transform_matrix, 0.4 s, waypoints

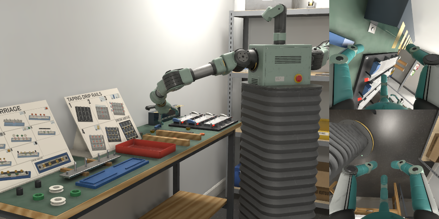R 405 -271 118, -6 0 -100, 27 -96 -2, 37, tips 0 -27 146, 23 14 147, -23 13 146. L 459 492 58, 71 -38 -60, 71 39 59, 107, tips 0 63 147, 52 -29 148, -54 -31 147. Base. Camera -2028 1164 505, 95 -25 -16, -26 -97 0
right matrix: 0.960 0.272 -0.064 0.405 0.272 -0.962 -0.001 -0.271 -0.062 -0.016 -0.998 0.118; gripper: 0.037; thumb: 0.000 -0.027 0.146; index: 0.023 0.014 0.147; middle: -0.023 0.013 0.146
left matrix: -0.003 0.708 0.706 0.459 0.838 0.387 -0.384 0.492 -0.545 0.590 -0.595 0.058; gripper: 0.107; thumb: 0.000 0.063 0.147; index: 0.052 -0.029 0.148; middle: -0.054 -0.031 0.147
base: 0.000 0.000 0.000

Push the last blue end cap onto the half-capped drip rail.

right matrix: 0.960 0.272 -0.064 0.406 0.272 -0.962 -0.002 -0.270 -0.062 -0.016 -0.998 0.118; thumb: 0.000 -0.026 0.146; middle: -0.023 0.013 0.147
left matrix: -0.005 0.709 0.705 0.449 0.835 0.391 -0.387 0.500 -0.551 0.587 -0.594 0.056; gripper: 0.114; index: 0.060 -0.036 0.146; middle: -0.054 -0.032 0.147
